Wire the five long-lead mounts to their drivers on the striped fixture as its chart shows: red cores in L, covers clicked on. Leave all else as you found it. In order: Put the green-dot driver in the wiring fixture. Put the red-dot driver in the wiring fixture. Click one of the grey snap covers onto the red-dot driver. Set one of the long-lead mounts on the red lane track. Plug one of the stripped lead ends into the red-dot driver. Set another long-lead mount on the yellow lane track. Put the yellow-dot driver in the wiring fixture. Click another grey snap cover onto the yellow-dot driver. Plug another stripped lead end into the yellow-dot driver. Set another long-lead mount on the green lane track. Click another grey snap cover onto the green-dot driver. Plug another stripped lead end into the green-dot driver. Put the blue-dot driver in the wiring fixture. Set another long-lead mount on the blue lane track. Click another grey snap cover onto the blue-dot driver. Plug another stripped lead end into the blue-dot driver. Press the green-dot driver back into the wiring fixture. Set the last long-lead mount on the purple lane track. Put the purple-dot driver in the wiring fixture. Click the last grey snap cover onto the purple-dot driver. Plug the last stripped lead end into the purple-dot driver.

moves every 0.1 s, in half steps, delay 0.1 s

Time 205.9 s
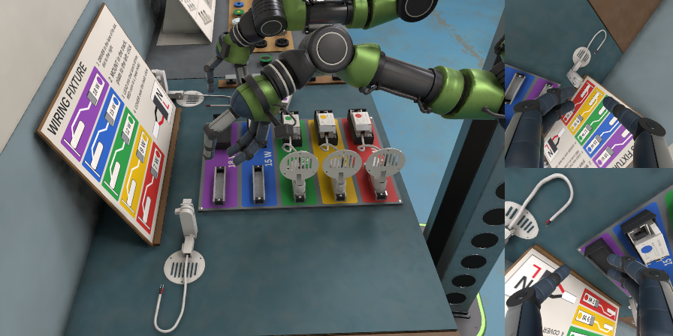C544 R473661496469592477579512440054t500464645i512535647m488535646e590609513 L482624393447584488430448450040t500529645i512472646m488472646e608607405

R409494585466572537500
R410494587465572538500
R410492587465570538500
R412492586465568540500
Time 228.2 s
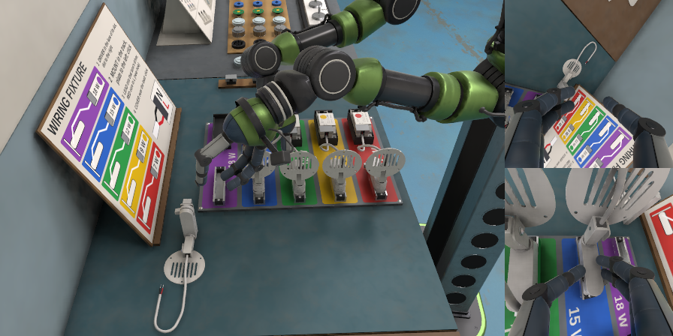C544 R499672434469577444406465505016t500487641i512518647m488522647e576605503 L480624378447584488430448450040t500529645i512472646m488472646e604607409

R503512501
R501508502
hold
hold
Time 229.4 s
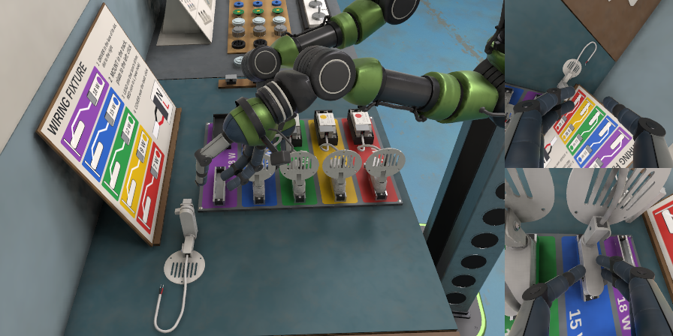C544 R499674434468577444406465505016t500487641i512519647m488522647e575605502 L480624378447584488430448450040t500529645i512472646m488472646e604607409

R503520501
hold
R503512501
R501504502
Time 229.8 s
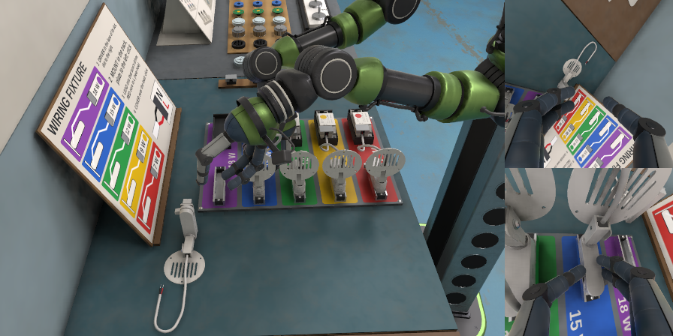C544 R499674434468576444407465505016t500488641i512519647m488523647e575605502 L481624378447584487430448450040t500529645i512472646m488472646e604607409

R501500502
R501498502
R503498501
hold
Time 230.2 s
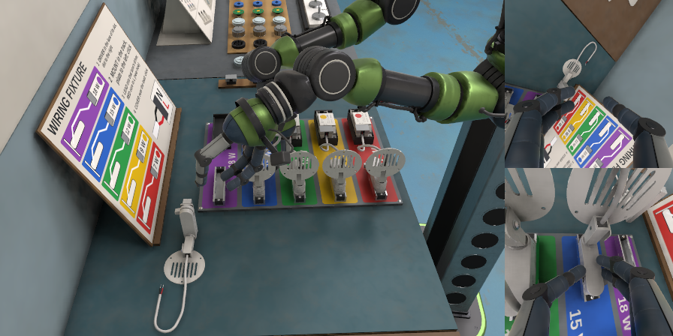C544 R499674434469577444406465505016t500488641i512519647m488523647e575605502 L480624378447584488430448450040t500529645i512472646m488472646e604607409

hold
hold
R503498501t500521490i500477490m500473489 Lt500496500i500504500m500504500
R503496503t500511495i500486494m500482493 Lm500505500
Rt500491502i500504499m500500498 Lt500496500i500504500
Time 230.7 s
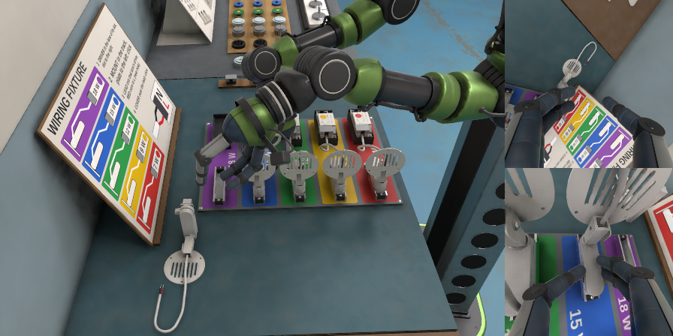C544 R499674434469577445406466505016t500488641i512519647m488523647e575605502 L480624378447584488430448450037t500528645i512473646m488473646e604607409

Rt500476504i500517500m500513499 Lt500496500
R505492506t500473504i500520500m500515499 Lt500488497i500509498m500509498
R508484512t500475502i500516500m500515499 Lt500497499i500503499m500503499
R512468521500500500500t500483500i500507500m500507500 Lt500502501i500500501m500499501
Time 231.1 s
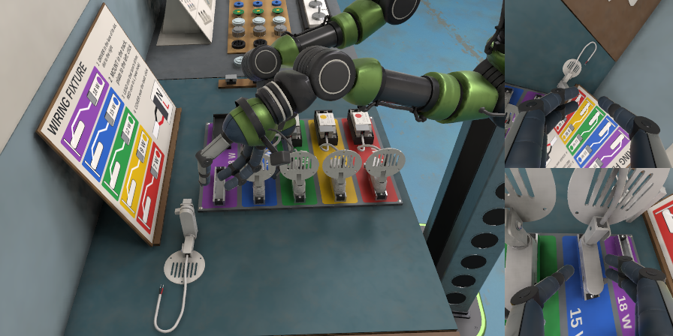C544 R499673434469577445406466505051t500466645i512533647m488534647e576605503 L480624378447584488430448450023t500519644i512479646m488480646e604607409

R515450528m500502500 Lt500506502m500496501
R515426533m500499500
R512408532501500502500t500499500 Li500499500
R507398530503498507500t500502500m500499500
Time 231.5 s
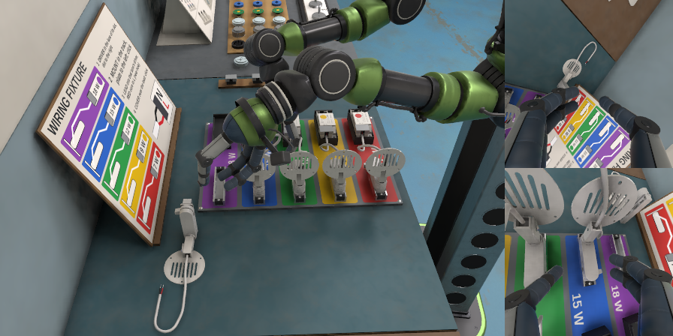C544 R501664439469577445406466505067t500453645i512537646m488538646e580606505 L480624378447584488430448450029t500524646i512477647m488477646e604607409

R501400532510496517500t500504500
R496422539522492534500t500505500
R492446545533488549500t500505500
R490472551543486562500t500504501
